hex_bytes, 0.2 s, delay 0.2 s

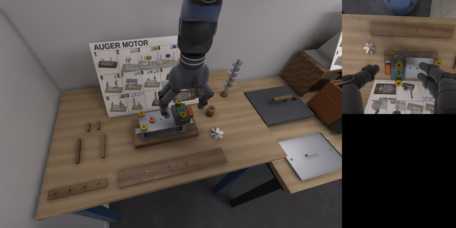R 59 416 342, 0 100 0, -98 0 -21, 99, tips 0 -62 176, 15 60 178, -15 60 178. Base. Camera 588, 3 80 60, 100 -4 0

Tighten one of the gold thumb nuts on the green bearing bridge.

7A483F7E97F6802A1C582800800800800800800800800800800800800
